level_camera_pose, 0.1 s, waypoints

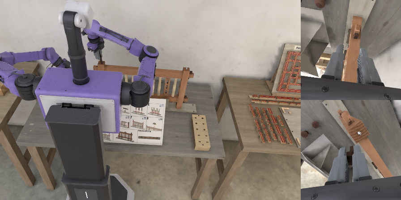R -250 845 1229, 8 98 17, 45 -18 88, 13. L -423 1026 1249, 64 77 -2, 4 0 100, 28. Base. Camera 1276, 5 69 72, 100 -7 0
R437711557508598517545482588013 L394756562564577498504500600028 B500500500

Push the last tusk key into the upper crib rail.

R427717564502598521510479597000 L395757562564576498504500600028
